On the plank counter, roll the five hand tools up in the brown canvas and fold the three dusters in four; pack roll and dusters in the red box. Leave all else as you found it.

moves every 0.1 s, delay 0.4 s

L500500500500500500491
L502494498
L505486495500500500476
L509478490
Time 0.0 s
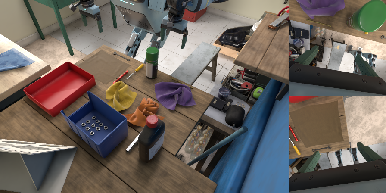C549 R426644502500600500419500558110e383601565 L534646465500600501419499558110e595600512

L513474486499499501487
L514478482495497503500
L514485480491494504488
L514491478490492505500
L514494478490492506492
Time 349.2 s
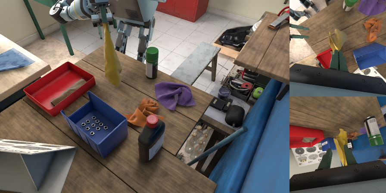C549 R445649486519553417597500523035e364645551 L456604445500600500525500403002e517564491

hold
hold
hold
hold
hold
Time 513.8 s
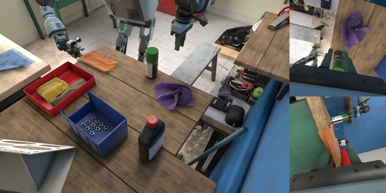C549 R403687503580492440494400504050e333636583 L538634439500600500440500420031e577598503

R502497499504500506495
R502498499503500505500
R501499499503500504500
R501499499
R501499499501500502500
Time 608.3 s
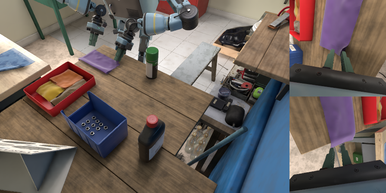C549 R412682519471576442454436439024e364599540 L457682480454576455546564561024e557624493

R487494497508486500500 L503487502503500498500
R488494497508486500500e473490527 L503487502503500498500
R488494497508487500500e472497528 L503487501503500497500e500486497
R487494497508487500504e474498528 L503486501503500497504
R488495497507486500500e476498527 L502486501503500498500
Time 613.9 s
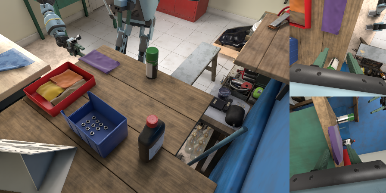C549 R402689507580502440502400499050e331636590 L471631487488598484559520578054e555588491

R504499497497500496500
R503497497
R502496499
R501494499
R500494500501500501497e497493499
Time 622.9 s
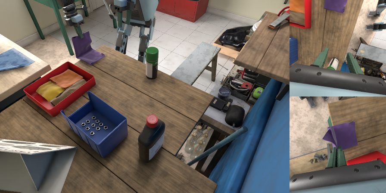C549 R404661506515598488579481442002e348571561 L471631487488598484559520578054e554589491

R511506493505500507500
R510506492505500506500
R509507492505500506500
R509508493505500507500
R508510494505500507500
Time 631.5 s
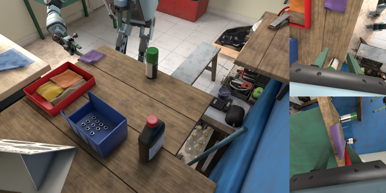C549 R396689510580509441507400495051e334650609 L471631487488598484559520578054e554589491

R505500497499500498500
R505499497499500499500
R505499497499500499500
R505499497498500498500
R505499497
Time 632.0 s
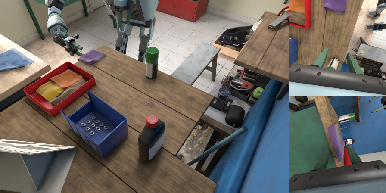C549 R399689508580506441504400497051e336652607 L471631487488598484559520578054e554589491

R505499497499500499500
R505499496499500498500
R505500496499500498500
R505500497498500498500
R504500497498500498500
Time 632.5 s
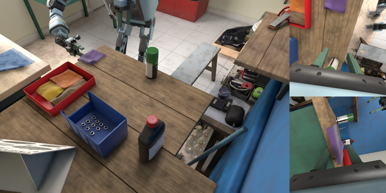C549 R401688506580502440502400499051e338654606 L471631487488598484559520578054e554589491

R504499497499500498500
R504498496499500498500
R504498497
R503496499500500500500
R502495499501500501500
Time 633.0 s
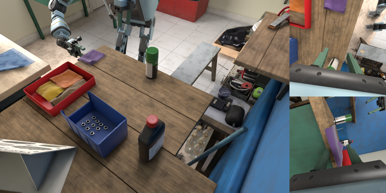C549 R404688504580497441498400502051e340657604 L471631487488598484559520578054e554589491

R500495499501500502496
R500496500502500504500
R501496500504500506497
R501497500505500506500
R500497500504500505500
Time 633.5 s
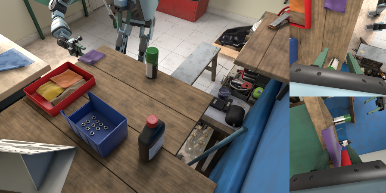C549 R406686503580497441498400502050e340658603 L471631487488598484559520578054e554589491

R500498500503500504500
R500499499502500503500
R500499500501500502500
R500500500
hold
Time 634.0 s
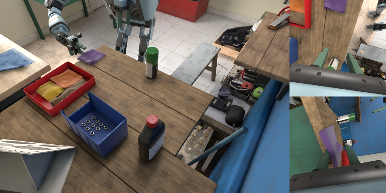C549 R406684503580508441507400495044e336652603 L471631487488598484559520578054e554589491

hold
R500500500500500500493
R500501500
R500502500501500500491
R500503500
R500503499500500500494
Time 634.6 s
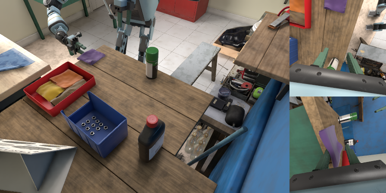C549 R406684503580511441509401494044e335650602 L471631487488598484559520578054e554589491

R500503500
R500502500501500500494
R500502500
R500502500500500501492
R500503501
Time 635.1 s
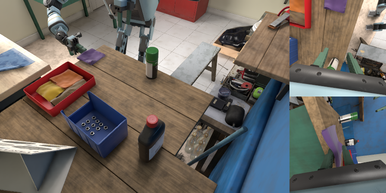C549 R406685503580512441509401493025e335650602 L471631487488598484559520578054e554589491

R499503500500500500494
R499503500500500500494
R500502500
hold
hold
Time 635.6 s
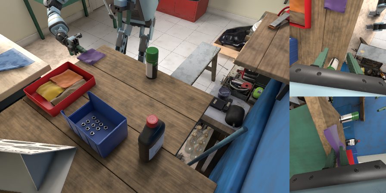C549 R406687503580513441510401492011e335650602 L471631487488598484559520578054e555589491

R500500500500500500490
hold
hold
hold
hold
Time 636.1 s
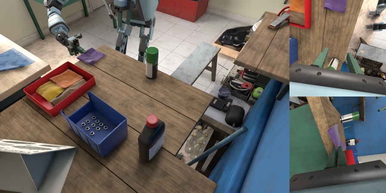C549 R406687503580513441510401492005e336651602 L471631487488598484559520578054e555589491

hold
R500494500501500502500
R500487500503500503500
R501480499504500504500
R502476499504500506500
R502474498504500506500
R502475497505501506500
R501477494505506505500
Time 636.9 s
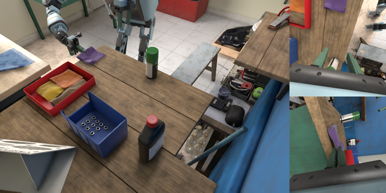C549 R405685503579516441513401491004e334647601 L471631487488598484559520578054e554589491

R501478492504511503500
R501479492503513502500
R501480491503514503500
R501480490503514503500
R501480489504514503500e501461479
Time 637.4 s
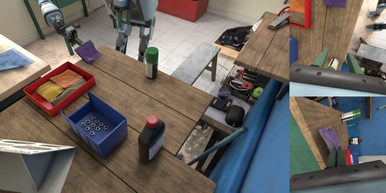C549 R406672501575528440522404482004e327631596 L471631487488598484559520578054e554589491

R500481489504514503500e504467480
R499483489504514503500e507470479
R499484487503514503500e509474478
R499485485503514502500e511477477
R498487484503514501500e513482477
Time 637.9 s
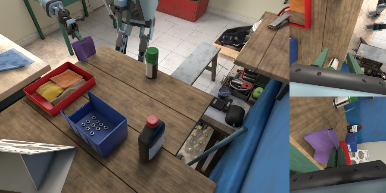C549 R407661496556535425520406471004e325611587 L471631487488598484559520578054e554589491

R497489483503515501500e513485477
R497490482502515501500e513487477
R497491481502515500500e516490476
R496491479502514500500e517490477
R496492479502514500500e518489477
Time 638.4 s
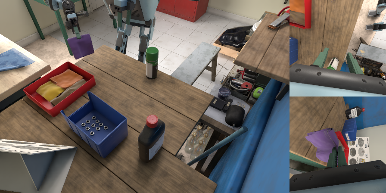C549 R406652489533542415515409461004e330598576 L471631487488598484559520578054e555588491

R496495480502515500500
R496492480502515500500
R496493480502515500500
R496494482502513500500
R498496489501508500500
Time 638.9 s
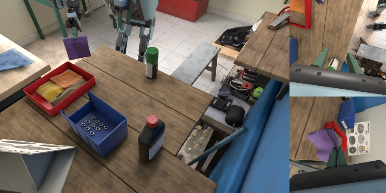C549 R404648478509546412504411454004e338592564 L471631487488598484559520578054e555588491

hold
R499500500500501500500
hold
hold
R498498492501506500500
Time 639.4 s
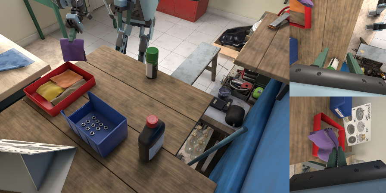C549 R402645469489548413493413452004e347589554 L471631487488598484559520578054e555588491

R495496483502512500500
R494496478501513500500e520495483
R493498476500511501500
R491499475499509501500
R489500475499509500500
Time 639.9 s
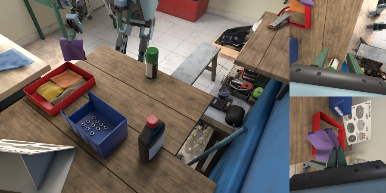C549 R401644468485549414491413452004e349589553 L471631487488598484559520578054e555588491

R489501475499509500500
R489502475499509501500
R489502476499509501500
R489502476499509500500e519507488
R489502475498509500500e521507488
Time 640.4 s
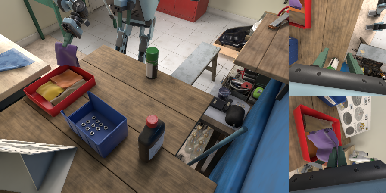C549 R397643455467549419482413455004e358590545 L471631487488598484559520578054e554588491

R488503475498508501500e522508488
R488503476498507501500e520510490
R487505477498506501500
R486505477497504502500
R486506478497501502500
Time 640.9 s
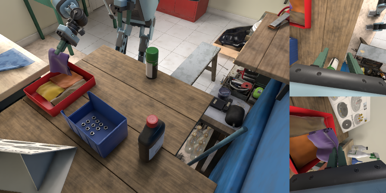C549 R391645441454547425476412460004e368594538 L471631487488598484559520578054e554589491

R485506478496500503500
R484508478496500503500
R485509478496499503500
R485508479496499502500
R486507481496500502500
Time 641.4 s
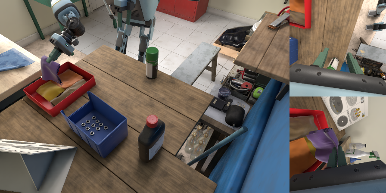C549 R383647429446543428475409466004e378601533 L471631487488598484559520578054e554588491

R488506483497500502500
R491504487498499502500
R494503492498499502500
R497501496
R499501499
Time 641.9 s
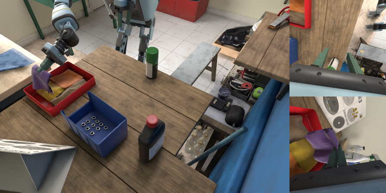C549 R375651417444535425479406472004e388612531 L471631487488598484559520578054e554588491

hold
R500500500
hold
hold
hold
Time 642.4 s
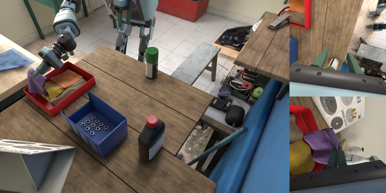C549 R372653414443532424482405474004e397617530 L471631487488598484559520578054e554588491

hold
R500501500
R500503500
R500505500500500499500
R500506500
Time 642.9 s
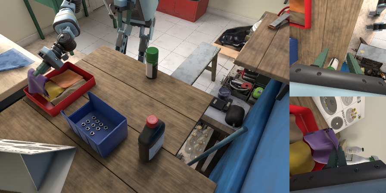C549 R372653414443532424482405474004e397617530 L471631487488598484559520578054e555588491

R500505500
R501505500
R500505500500501499500e521510501
R501507501e525511502
R501507502501500500500e514508502
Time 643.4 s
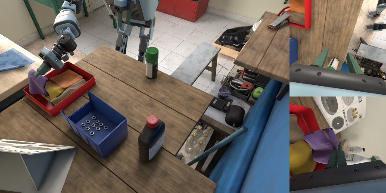C549 R372655414444532424481405474004e398619530 L471631487488598484559520578054e555588491

R500506502501500500500
R500505502501500499500
R501507502e493500499
R502506501501500499500e488497499
R500505502502501498500e488496499
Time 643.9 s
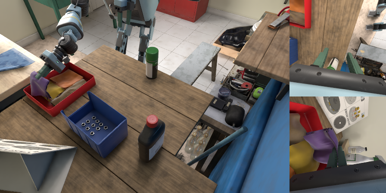C549 R373658414444533424480406473004e406623531 L471631487488598484559520578054e555588491

R503507502503500498500e489497500
R502504503503500498500e488496500
R503504503502500498500e488495500
R503504504502500498500e488495500
R504506504503500498500e490497500
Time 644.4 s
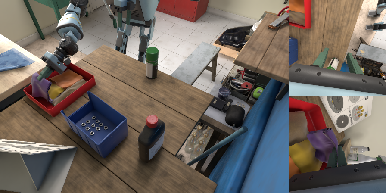C549 R373661415444537426478407471004e403623531 L471631487488598484559520578054e555589491

R502504504503500497500e491497500
R503504504503500497500e492497500
R503503504503500498500
R503505504503500498500
hold
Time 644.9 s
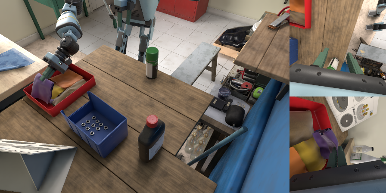C549 R375663417445542427475409467004e397621531 L471631487488598484559520578054e555588491

hold
hold
R501500500
hold
hold
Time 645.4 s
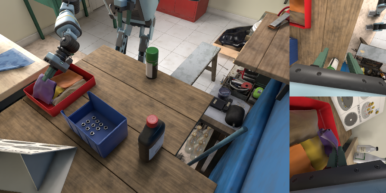C549 R376665419447547430471412462004e394619531 L471631487488598484559520578054e555588491

hold
R500499501
R501497502499500501500
R501495502
R501494502498500501500
R502494502
R501495503499500501500
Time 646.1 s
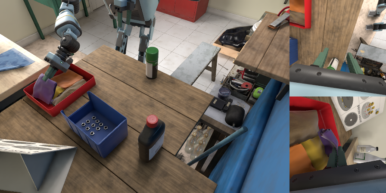C549 R376665419447547429471412463004e393619531 L471631487488598484559520578054e555588491

R502496503499500501500
R503497504
R503498504499500501500
R503498504
R503499504
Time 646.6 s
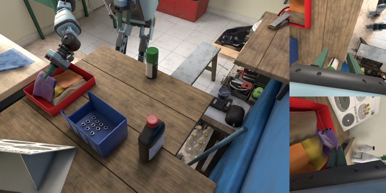C549 R377662420446544428473410465004e389617531 L471631487488598484559520578054e555588491

R503499505
R503501505
R503501504
R503501503
hold
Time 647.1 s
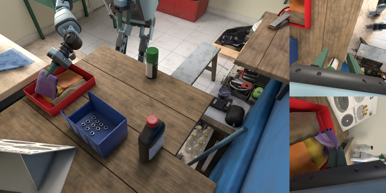C549 R379661422446543428474410466004e385615532 L471631487488598484559520578054e555588491

hold
hold
hold
hold
hold
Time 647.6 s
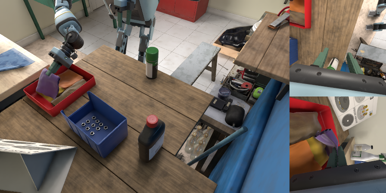C549 R380661424446543428474410466004e383615532 L471631487488598484559520578054e555588491

R501501501
R502502503501500499500
R502504504
R502504504502500498500
R503504504
R503503504502500499500
R503504504502500499500
R503505504502500498500
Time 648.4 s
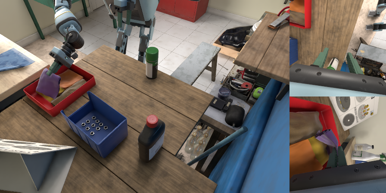C549 R381662425446544428474410465004e383614533 L471631487488598484559520578054e555588491

R503505504502500498500
R502504503502500498500
R502504503502500498500
R503505504502500498500e499497500
R503506504502500498500
